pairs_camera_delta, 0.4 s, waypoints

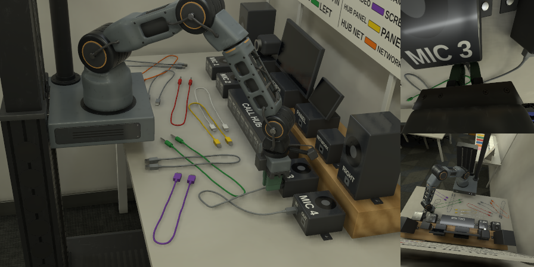R 192 134 1448, -3 85 52, 25 51 -82, 14. Base. Camera 889, 4 -86 -51

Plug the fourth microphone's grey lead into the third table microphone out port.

position x=+11 y=-3 z=+2 rotation rx=-1.3 ry=-1.7 rz=+3.1 grip=-14 | base forward=+0 left=+0 turn_left=+0.0
